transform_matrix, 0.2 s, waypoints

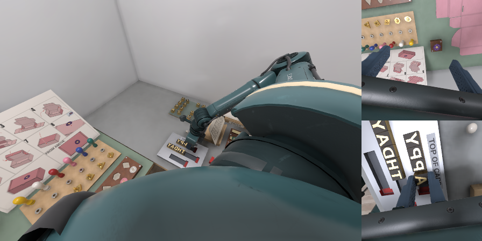R 293 -292 41, 10 15 -98, 35 -93 -10, 23. L 433 392 400, 0 0 -100, 0 100 0, 110. Base. Head -41 49. Camera 88 -51 593, 49 -43 -75, -66 -75 0
right matrix: 0.931 0.351 0.103 0.293 0.335 -0.930 0.149 -0.292 0.148 -0.104 -0.984 0.041; gripper: 0.023
left matrix: -1.000 -0.001 0.001 0.433 -0.001 1.000 0.000 0.392 -0.001 0.000 -1.000 0.400; gripper: 0.110
base: 0.000 0.000 0.000
head: -0.716 0.856

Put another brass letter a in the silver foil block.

right matrix: 0.929 0.352 0.111 0.293 0.339 -0.933 0.119 -0.294 0.145 -0.073 -0.987 0.039; gripper: 0.000
left matrix: -1.000 -0.001 0.000 0.433 -0.001 1.000 0.000 0.392 0.000 0.000 -1.000 0.400
